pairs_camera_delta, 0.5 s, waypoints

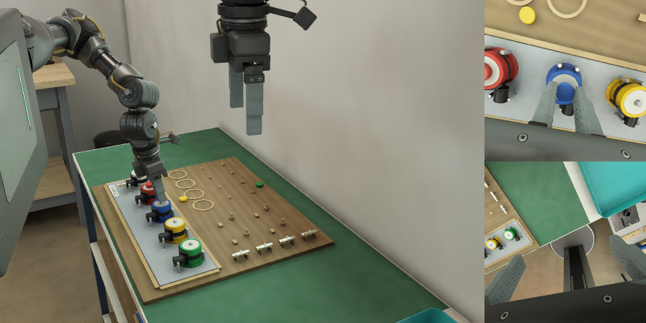R 4 -73 708, 1 91 42, 21 41 -89, 110. L -221 89 1306, 17 86 48, 45 36 -82, 22. Base. Camera 1539, -1 -91 -42

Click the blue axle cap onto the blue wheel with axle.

R: position x=+0 y=+0 z=+0 | L: position x=+0 y=+17 z=+8 rotation rx=-0.5 ry=+0.0 rz=+0.0 grip=-22 | base forward=+0 left=+0 turn_left=+0.0
